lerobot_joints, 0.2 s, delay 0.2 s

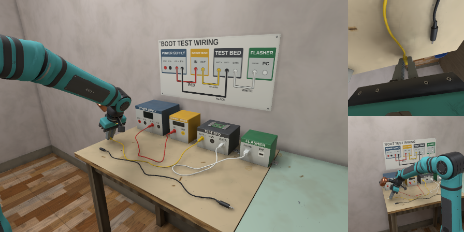R joints -15 1 118 34 55 -88, 609 253 33, 4 48 -87, -100 9 0, 10. Camera 56 -534 439, 76 56 -33, 58 -81 -3
{"j1.pos": -15.1, "j2.pos": 0.7, "j3.pos": 117.9, "j4.pos": 33.7, "j5.pos": 55.5, "j6.pos": -87.6, "grip.pos": 10}

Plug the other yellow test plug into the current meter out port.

{"j1.pos": -12.7, "j2.pos": -4.0, "j3.pos": 115.4, "j4.pos": 28.6, "j5.pos": 54.2, "j6.pos": -68.0, "grip.pos": 0}
